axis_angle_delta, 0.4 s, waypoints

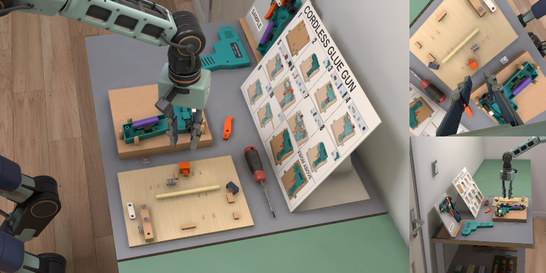R 522 -158 912, 0 0 -100, -90 44 1, 32. Base. Camera 338 -1027 1880, 17 66 -73, 97 -23 3

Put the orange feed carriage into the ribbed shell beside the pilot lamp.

position: -0.4 -2.3 -2.9; rotation: 0.00 0.00 1.00 16.8
base: 0.0 0.0 0.0
